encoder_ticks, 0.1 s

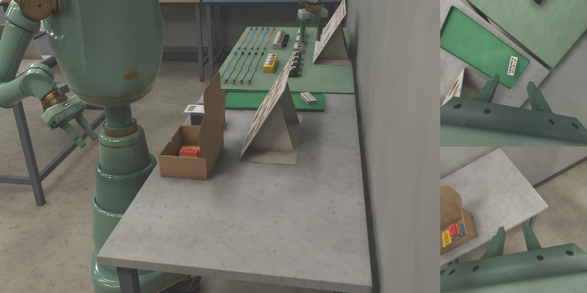R joints -9 32 6 128 66 -85 19, 406 -290 226, 62 28 -74, 39 -92 -2, 36. L joints -40 104 -1 50 143 -81 136, 254 765 276, -15 8 -99, 45 89 0, 59. Torso joints 469. Base. Camera 1603 -739 805, -71 54 -45, 62 78 -4
1943,2410,2116,3506,2797,1085,2262,36,1587,3227,2038,2613,3677,1122,3599,59,469,0,0,2048

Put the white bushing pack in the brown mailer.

1943,2410,2115,3507,2797,1085,2263,36,1583,3228,2041,2611,3678,1122,3598,59,469,0,0,2048
